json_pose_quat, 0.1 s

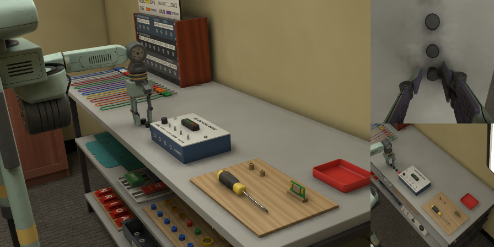R 627 319 20, 0 0 -100, -100 6 0, 36. Base. Camera -8 -1182 576, 44 83 -34, 86 -50 -8
{"arm": {"position": [0.627, 0.319, 0.020], "rotation": [0.002, 0.687, -0.726, 0.000], "gripper": 0.036}, "base": [0.000, 0.000, 0.000]}

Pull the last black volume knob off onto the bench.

{"arm": {"position": [0.628, 0.318, 0.028]}}
